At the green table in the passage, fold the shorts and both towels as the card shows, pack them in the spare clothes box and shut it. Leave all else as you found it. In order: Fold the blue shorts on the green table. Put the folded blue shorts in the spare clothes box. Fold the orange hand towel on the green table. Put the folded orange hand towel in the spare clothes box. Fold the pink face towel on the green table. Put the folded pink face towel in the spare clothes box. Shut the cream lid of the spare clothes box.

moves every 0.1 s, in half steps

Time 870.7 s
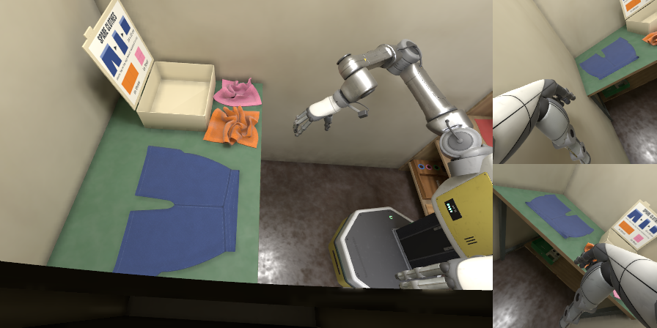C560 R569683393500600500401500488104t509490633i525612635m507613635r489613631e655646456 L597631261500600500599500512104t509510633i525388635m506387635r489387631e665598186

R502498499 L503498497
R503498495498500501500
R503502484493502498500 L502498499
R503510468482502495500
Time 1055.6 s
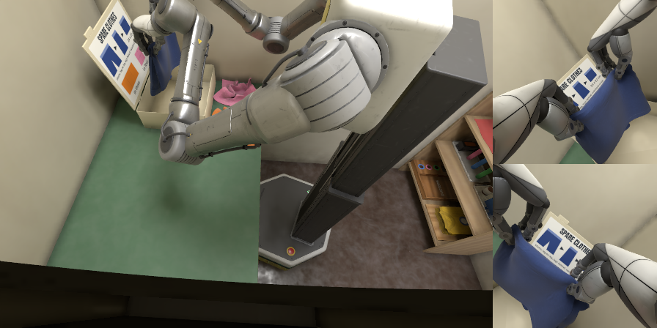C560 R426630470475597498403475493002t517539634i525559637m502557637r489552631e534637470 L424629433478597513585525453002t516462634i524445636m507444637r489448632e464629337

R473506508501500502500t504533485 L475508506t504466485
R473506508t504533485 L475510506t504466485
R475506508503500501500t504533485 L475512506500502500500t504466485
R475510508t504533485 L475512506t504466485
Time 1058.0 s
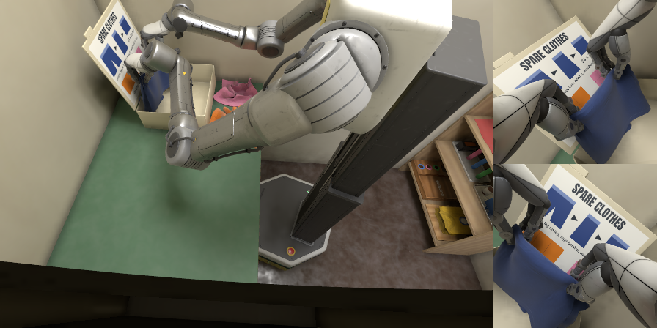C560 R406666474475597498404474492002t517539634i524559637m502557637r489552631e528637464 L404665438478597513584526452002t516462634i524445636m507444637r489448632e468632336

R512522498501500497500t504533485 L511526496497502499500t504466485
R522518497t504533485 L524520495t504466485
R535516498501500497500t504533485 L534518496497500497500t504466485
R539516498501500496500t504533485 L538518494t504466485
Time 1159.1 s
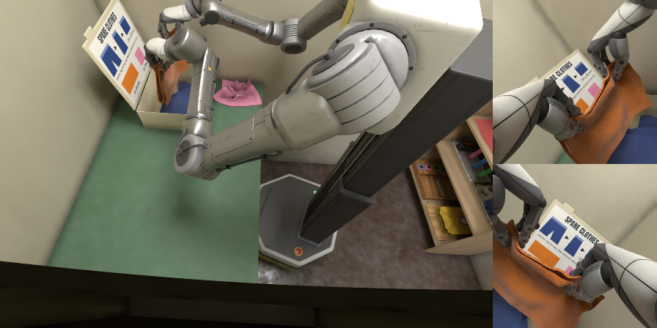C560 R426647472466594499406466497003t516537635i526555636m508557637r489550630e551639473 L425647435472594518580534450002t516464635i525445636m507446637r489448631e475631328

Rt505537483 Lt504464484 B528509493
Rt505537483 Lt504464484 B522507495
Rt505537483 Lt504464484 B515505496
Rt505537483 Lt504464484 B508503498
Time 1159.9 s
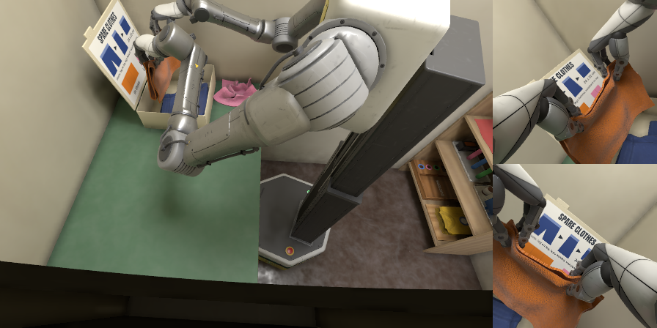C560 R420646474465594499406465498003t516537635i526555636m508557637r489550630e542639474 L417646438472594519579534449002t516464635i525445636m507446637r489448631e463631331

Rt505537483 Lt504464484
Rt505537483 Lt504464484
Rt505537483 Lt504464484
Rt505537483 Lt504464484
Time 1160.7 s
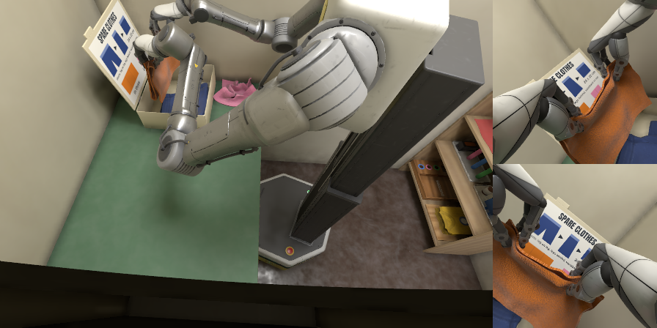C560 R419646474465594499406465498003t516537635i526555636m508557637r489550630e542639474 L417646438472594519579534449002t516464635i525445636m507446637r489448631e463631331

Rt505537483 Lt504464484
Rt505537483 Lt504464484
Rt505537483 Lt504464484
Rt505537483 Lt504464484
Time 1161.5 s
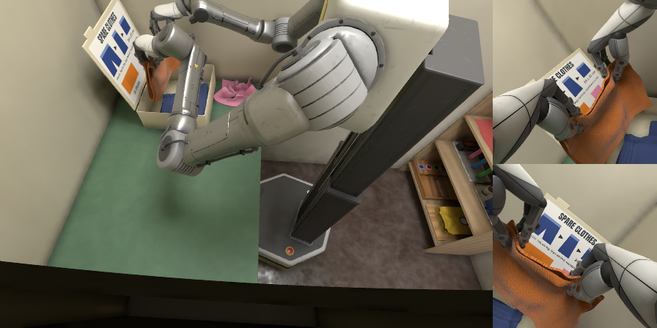C560 R419647474465594499406465498003t516537635i526555636m508557637r489550630e542639474 L417647438472594519579534449002t516464635i525445636m507446637r489448631e463631331

Rt505537483 Lt504464484
R497502499t505537483 L499502496t504464484
R491508499499500498500t505537483 L495508497499500498500t504464484
R485512498501500496500t505537483 L491514497497498497500t504464484
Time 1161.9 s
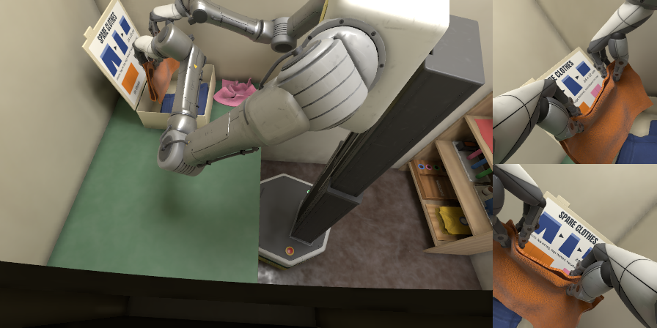C560 R418648474467594499406467498003t516537635i526555636m508557637r489550630e541639474 L416648438472594518580533450002t516464635i525445636m507446637r489448631e464631331

R483514499t505537483 L489518497t504464484
R483516499501498497500t505537483 L489520497499500496500t504464484
R483518499501498496500t505537483 L489520497499500496500t504464484
R485520498t505537483 L489522497497498497500t505464484
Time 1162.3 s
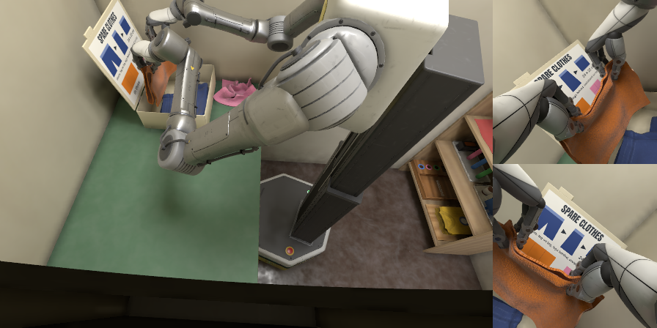C560 R413653475470595499405469497003t516537635i526555636m508557636r489550630e537637473 L413653438474595517581530450002t516464635i525445636m507446637r489448631e464631332

R483522499501500496500t505537483 L489524497497498497500t505464484
R483522499501500496500t505537483 L489524497497498497500t505464484
R485522498501498496500t505537483 L491526497496498495500t505464484
R487524498501498496500t505538483 L491526497t505464484
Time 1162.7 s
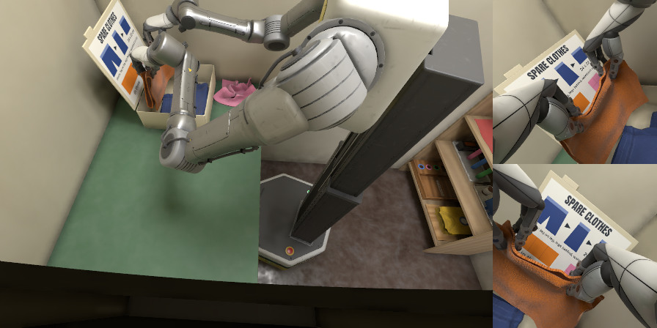C560 R410658474473596499404473496003t516537635i526555636m508557636r489550630e533636472 L411659438477596514583527451003t516464635i525445636m507446637r489448631e464632333

R487526500501500496500t505538483 L491526497497500497500t505464484
R487528500t505538483 L492528496t505464484e497496505
R489528499501500497500t505538483 L493528498499500498500t505464484e497496505
R489526499501500497500t505538483 L495528497499500498500t505464484
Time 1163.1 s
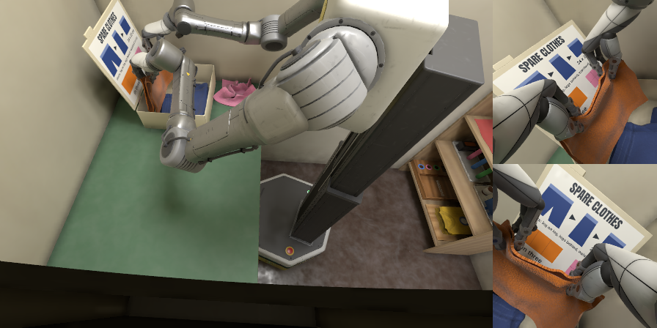C560 R407665474476597499403476496003t516537635i526555636m508557636r489550630e531635470 L409665438479597513583525451003t516464635i525445636m507446637r489448631e465631334

R490526501t505538483 L495528497497500497500t505464484
R492526500501500497500t505538483 L497528497t505464484
R496526499t505538483 L499526498t505464484
R497526499501500497500t505538483 L499526496499500498500t505464484
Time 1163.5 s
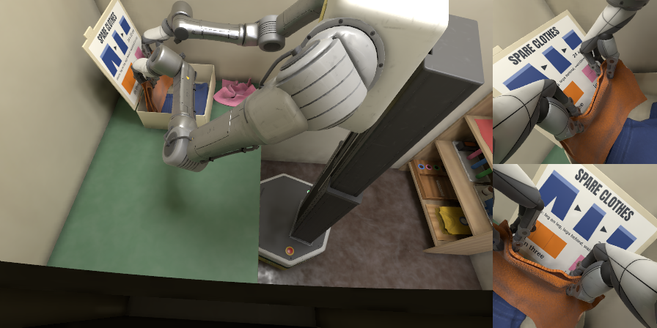C560 R405671475477597499403477496003t516537635i526555636m508557636r489550630e528635469 L408671439480597512584523451003t516464635i525445636m507446637r489448631e466632335

R500524500t505538483 L501524496499500496500t505464484
R502520499499500498500t505538483 L501522496t505464484
R502520499t505538483 L501522497497502499500t505464484
R502516499501500497500t505538483 L503516497t505464484
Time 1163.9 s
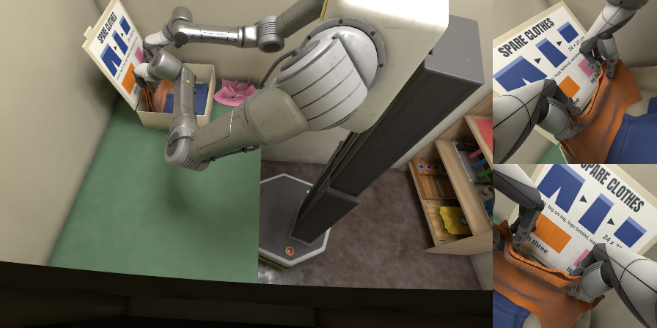C560 R405676474479598499402479496003t516537635i526555636m508557636r489550630e527635468 L408676438481598511584522450003t516464635i525445636m507446637r489448631e467633336

Rt505538483 L503506497499500498500t505464484
Rt505538483 Lt505464484
Rt505538483 Lt505464484
Rt505538483 Lt505464484
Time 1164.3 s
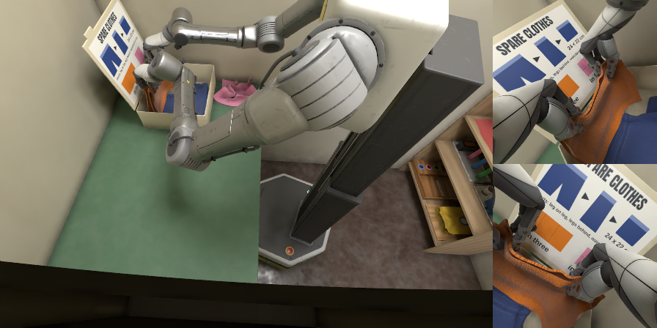C560 R405677474479598499402479496003t516537635i526555636m508557636r489550630e527635467 L408677438482598511584521450003t516464635i525445636m507446637r489448631e467633336

Rt505538483 Lt505464484
Rt505538483 Lt505464484
Rt505538483 Lt505464484
Rt505538483 Lt505464484
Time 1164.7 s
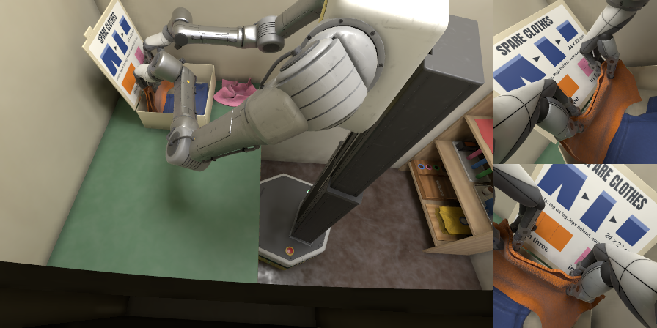C560 R405677474479598499402479496003t516537635i526555636m508557636r489550630e527635467 L408677438482598511584521450003t516464635i525445636m507446637r489448631e467633336

Rt505538483 Lt505464484
Rt505538483 Lt505464484
Rt505538483 Lt505464484
Rt505538483 Lt505464484
Rt505538483 Lt505464484
Rt505538483 Lt505464484
Rt505538483 Lt505464484
R504500499t505538483 L505500496t505464484
R508506500t505538483 L509504495497500499500t505464484
R512512498t505538483 L513508496497498499500t505464484
R515514500501498497500t505538483 L518508497499498498500t505464484
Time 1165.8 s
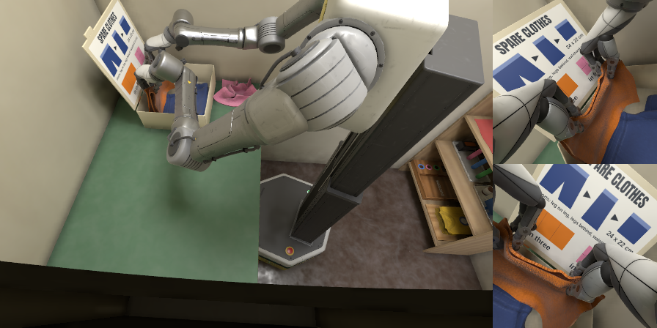C560 R406679474479598499402479496003t516537635i526555636m508557636r489550630e528636467 L409678438482598510585520451003t516464635i525445636m507446637r489448631e468634336

R516512499t505538483 L520508496499498498500t505464484
R516508499t505538483 L518506497497500499500t505464484
R519506500499498498500t505538483 L520506496497500499500t505464484
R521504500t505538483 L522506495t505464484
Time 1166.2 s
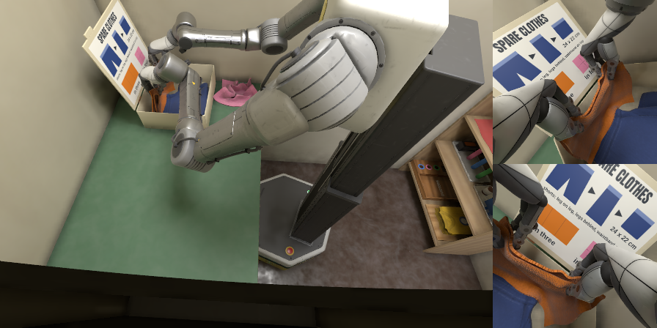C560 R409681474481598499402481495003t516537635i526555636m508557636r489550630e531637468 L413680438483598509585519452003t516464635i525445636m507446637r489448631e470636336

R525504499t505538483 L524506495499500498500t505464484e501502497
R527502500502500499500t505538483 L524506495t505464484
R529502499t505538483 L524506495497502497500t505464484
R529502499501500497500t505538483 L524508495t505464484
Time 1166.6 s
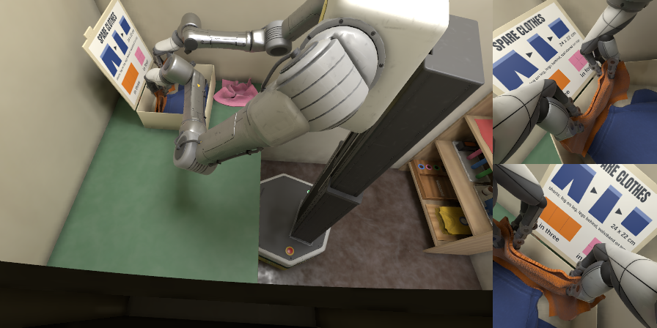C560 R415683474482598499402482494003t516537635i526555636m508557636r489550630e536639468 L418681438484598509585518451003t516464635i525445636m507446637r489448631e472637335

R529502499t505538483 L522510495499500496500t505464484
R527506500499500498500t505538483 L522512495499500496500t505464484
R527506500499500498500t505538483 L522512495497500497500t505464484
R527508498501500496500t505538483 L522514495497500497500t505464484
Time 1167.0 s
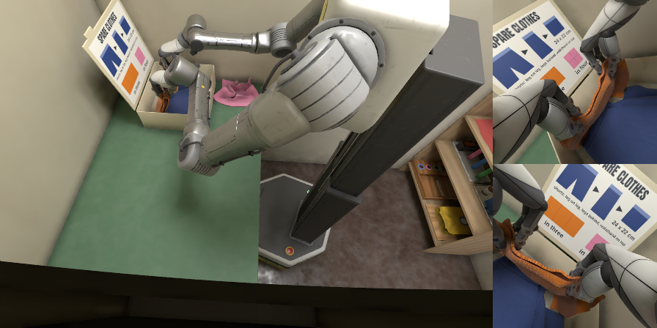C560 R420684474483599499402483495003t516537635i526555636m508557636r489550630e541641469 L422684438487599508586516451003t516464635i525445636m507446637r489448631e474639335

R527510498t505538483 L522516495497500497500t505464484
R527512498501500496500t505538483 L522516495t505464484
R527512498501500496500t505538483 L522516495497500497500t505464484
R525512499501500496500t505538483 L524516495t505464484
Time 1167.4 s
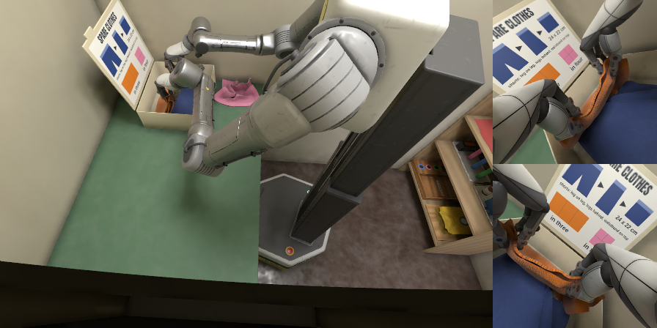C560 R426687474486599499401486495003t516537635i526555636m508557636r489550630e545643469 L426688438488599506586513451003t516464635i525445636m507446637r489448631e476640336

R525514499501500496500t505538483 L522514495497502497500t505464484
R527514498501500496500t505538483 L522514495496502495500t505464484
R525512499501500496500t505538483 L521516493498500494500t505464484
R523512499501500496500t505538483 L522516495499500496500t505464484
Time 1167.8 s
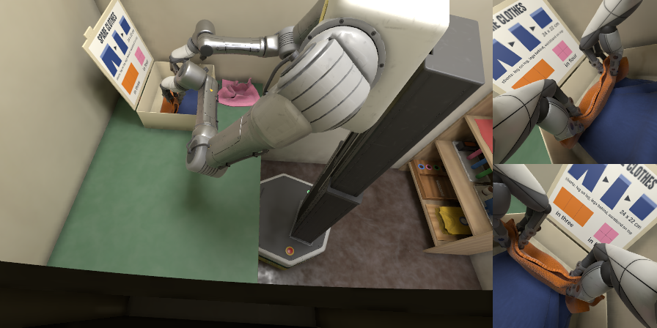C560 R431691473489599499401489495003t516537635i526555636m508557636r489549630e549645469 L431691437491599505586510451003t516465635i525445636m507446637r489448631e479642335

R525514499501500496500t505538483 L522514495497500497500t505464484
R525514499501500496500t505538483 L520514496496500495500t505464484
R523514499501500496500t505538483 L520514496t505464484e499500504
R520512498501500496500t505538483 L517514495497500497500t505464484
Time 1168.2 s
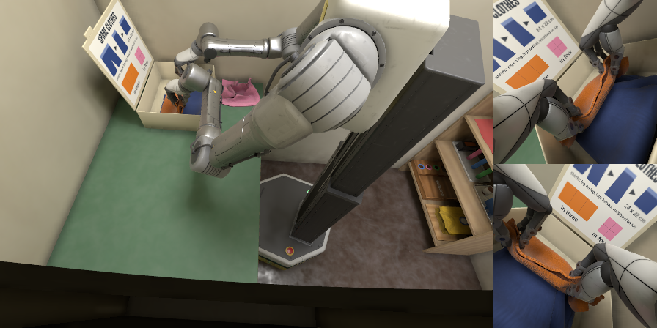C560 R436694473492600499400492495003t516537636i526555636m508557636r489549630e552646469 L435694437494600504587507451003t516465635i525446636m507446637r489448631e480643336

R520512498500500494500t505538483 L517512495497500497500t505464484
R520514498502500493500t505538483 L517512495496500495500t505464484
R520514498503500495500t505538483m498488494 L517514495496500495500t505464484
R518512498501500496500t505538483 L515514495496500495500t505464484
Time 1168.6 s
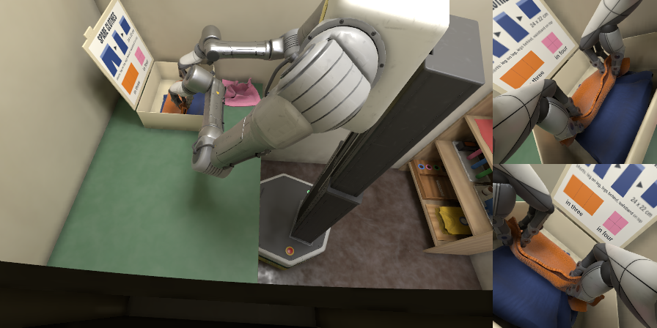C560 R440698473496600500400496495003t516537636i526555636m507557636r489549630e554646469 L439697437497600502587504451003t516465635i525446636m507446637r489448631e482644337

R516510499500500494500t505538483 L515512495496502495500t505464484
R516510499500500494500t505538483 L515512495t505464484
R516512499502500493500t505538483 L513512496497500497500t505464484
R516510499t505538483 L513512496496500495500t505464484
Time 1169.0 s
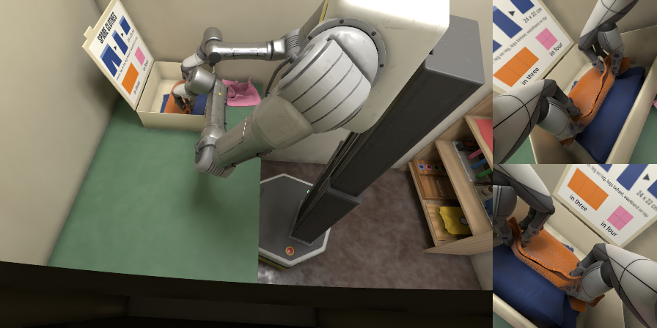C560 R443700473500600500400500495003t516537636i526555636m506557636r489549630e555647469 L442700437500600500587500450003t516465635i525446636m507446637r489448631e483644337

R513508500501500497500t505538483 L511508495t505464484
Rt505538483 L506504494499500498500t505463484
Rt505538483 L503500495t505463484
Rt505538483 Lt505463484
Rt505538483 Lt505463484
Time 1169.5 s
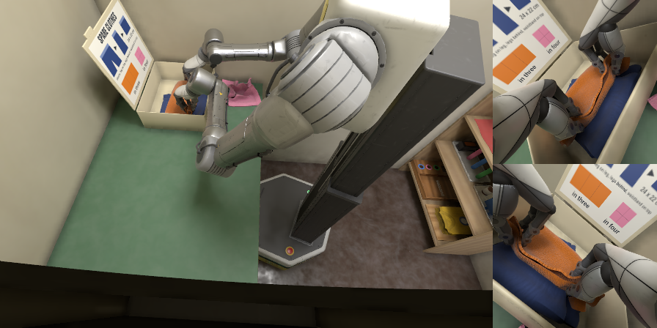C560 R445702473501600500400501495003t516537636i526555636m506557636r489549630e556647469 L443702437501600500587499451003t516465635i525446636m507446637r489448631e484645338

Rt505538483 L501500496t505463484
R503500501501500497500t505538483 L503502497497500499500t505463484
R505504503t505538483 L504506499t505463484
R506504505501502497500t505538483 L504506499499500496500t505463484
R506506505501502497500t505538483 L503506497t505463484
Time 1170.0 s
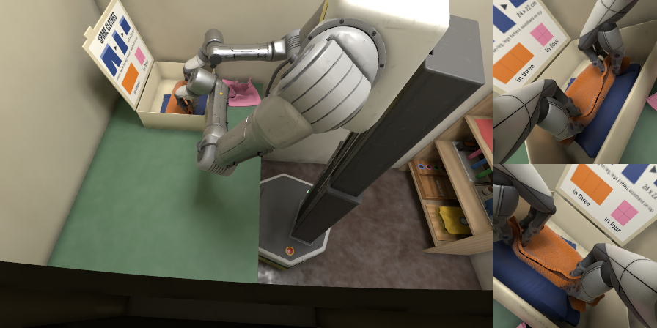C560 R445703473503600500400503495003t516537636i526555636m506557636r489549630e556647469 L444703437503600499587497451003t516465635i525446636m507446637r489448631e484645339

R505504503501500497500t505538483 L505506496497502499500t505463484
R505504503501500497500t505538483 L505508496497502499500t505463484
R506504505501502497500t505538483 L504506499497500497500t505463484
Rt505538483 L503504497t505463484
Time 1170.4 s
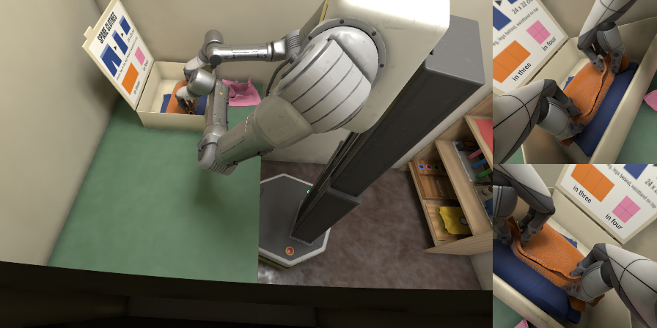C560 R446704474504600500400504496003t516537636i526555636m506557636r489549630e556647469 L444704438504600498587496450003t516465635i525446636m507446637r489448631e485644340

R503500503501500497500t505538483 Lt505463484
Rt505538483 Lt505463484
Rt505538483 Lt505463484
Rt505538483 Lt505463484
Rt504534486i495482492m500490495r500501500 Lt504467486i495518492m499510494r500499500
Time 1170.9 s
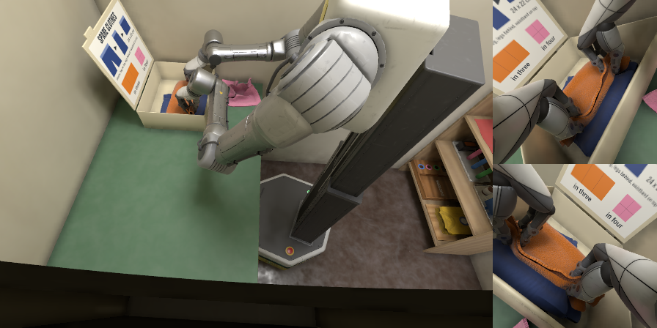C560 R446704474505600500400505496003t516537636i526555636m506557636r489549630e555647469 L445704438504600498587495451003t516465635i525446636m507446637r489448631e485644340

R504498501t502517493i498496497m500501498r500509501 L503500495t502483493i499500499m500498497r499491501
Rt499498498i500512501m500512500r500521502 Lt499501498i500487500m500485499r500483500
Rt499491499i500513499m500517500r500518501 Lt499509499i500483500m499482499r500481500
R502498499500500500500t498488499i499518499m500515499r500511500 Lt498512500i499482499m499484499r500486500
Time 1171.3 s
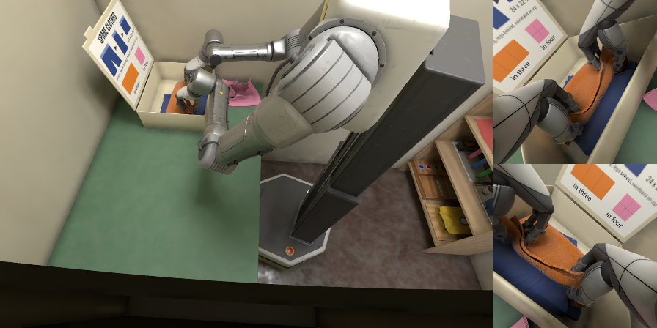C560 R446705474505600500400505496019t516533634i525566636m506570636r489568631e556647469 L445705437505600497587495451020t516468633i526432636m507431635r489430632e485645340

Ri499513498m500508499r500508500 Li499488499r500493500
R501498497t499497500i500506500m500502500 Lt500503500i499496499m500497500
Li500501500
Rm500499500 Lt500499500m500501500
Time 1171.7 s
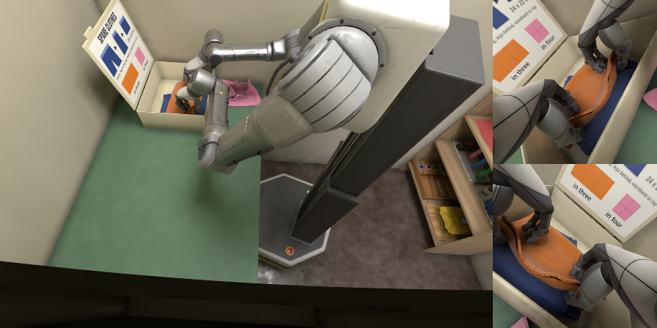C560 R446705474505600500400505496032t515527634i525575635m506575636r489574631e556647469 L445705437505600497587494451032t515474634i525425635m507425635r489426632e485644340

R503498497t500501500i500499500 Li500502500m500501500
Ri500499500 L503498497i500501500
R503496497
L503496497
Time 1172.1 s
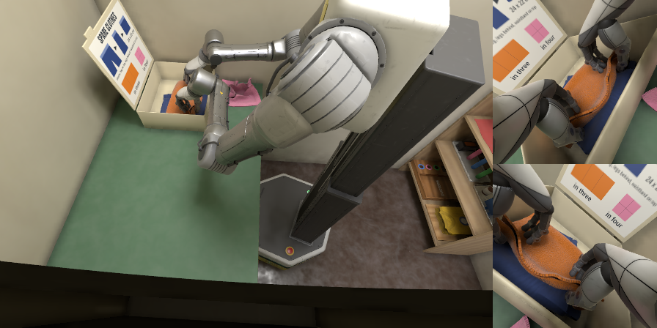C560 R447704474505600500400505496031t515527634i525574635m506574635r489574631e556647469 L445705437505600497587494451031t515473634i525426635m507426635r489426632e485645340

R504498499 L504496499
R504498499
hold
R501490497 L503492497
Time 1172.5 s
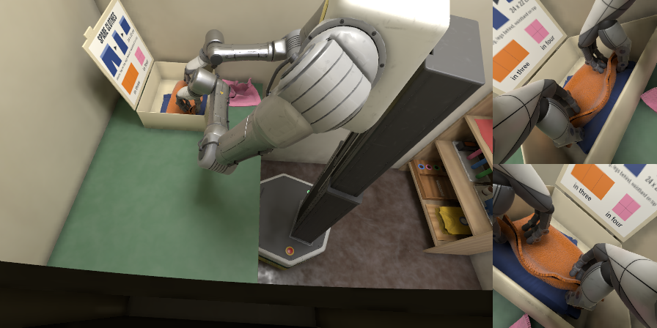C560 R447704474505600500400505496031t515527634i525574635m506574635r489574631e557647469 L445704437505600497587494451031t515473634i525426635m507426635r489426632e485645340

R501480497 L503480497
R501472497 L501472496
R501466497 L501468496
R501464496 L501466497
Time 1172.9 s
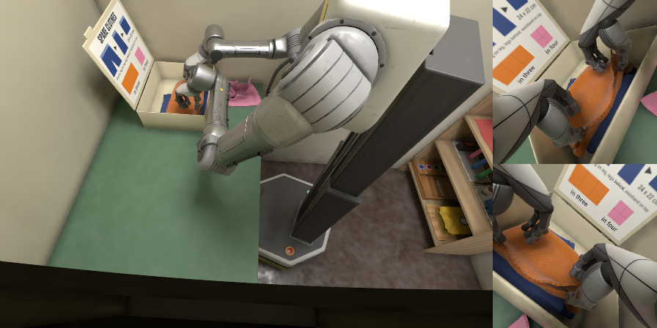C560 R447698474505600500400505496031t515527634i525574635m506574635r489574631e557646470 L446698437505600497587495451031t515473634i525426635m507426635r489426632e484645339

R501464496 L501464496e485492498
R501462496501500502500 L500462494501500502500e484492497
R501460496 L500460494501500504500e490496495
R503460495499500504500 L500460494503498503500e492498496
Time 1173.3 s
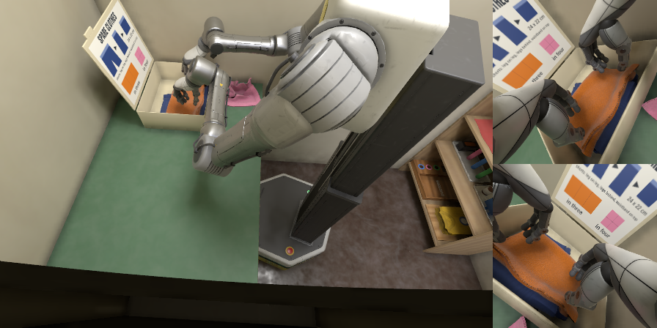C560 R447690474504600500400504496031t515527634i525574635m506574635r489574631e557646472 L445690437503600498587497451031t515473634i525426635m507426635r489426632e482644337

R500460494500500506500 L502460493503498503500e492496496
R500460494499500504500 L501460491501498504500
R500462494499500504500 L499462490502498506500
R500464492499500504500 L499464490
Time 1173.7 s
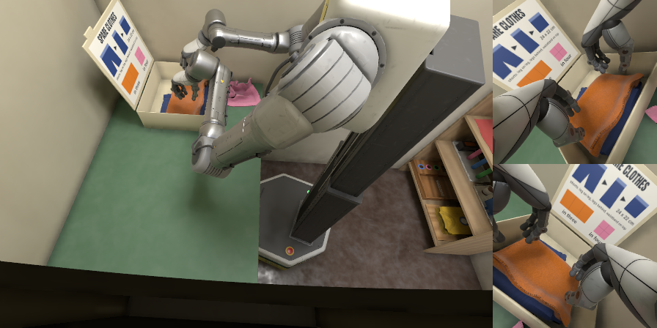C560 R447682473500600500400500496031t515527634i525574635m506574635r489574631e559645473 L445682435500600500588500452031t515473634i525426635m507426635r489426632e481643336

R500466492501500504500 L499466490501498504500
R498466492501500504500 L499468490503498503500
R498470492499500504500 L499472490503498503500
R500478494 L500480492
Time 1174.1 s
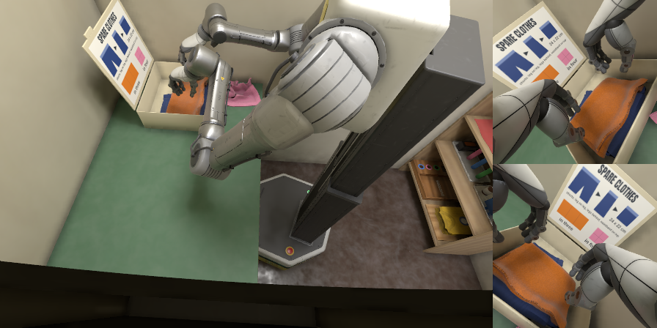C560 R446676472496600500400496496031t515527634i525574635m506574635r489574631e559645474 L444676434497600502588503453031t515473634i525426635m507426635r489426632e480643334

R501490496 L501490496
hold
hold
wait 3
R501496496 L501498496
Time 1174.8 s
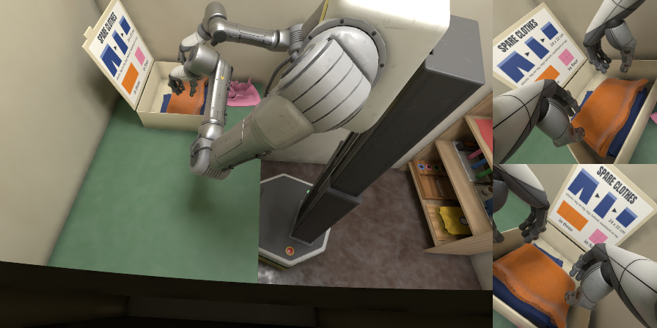C560 R446675472497600500400497496031t515527634i525574635m506574635r489574631e558645474 L444675433497600502588503453031t515473634i525426635m507426635r489426632e480643334

hold
R501498496
hold
hold
R506496492500502500500 L494496495501506502500
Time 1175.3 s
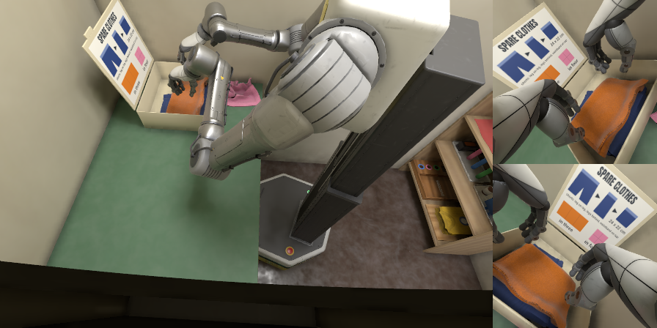C560 R446675471497600500400497496031t515527634i525574635m506574635r489574631e558645474 L444675433497600502588503453031t515473634i525426635m507426635r489426632e480643334

R508496485 L487496493501512502500
R509496481501504502500 L483496493500516500500
R511496480 L481494491500516500500
R512496479502504499500 L481494491502518499500
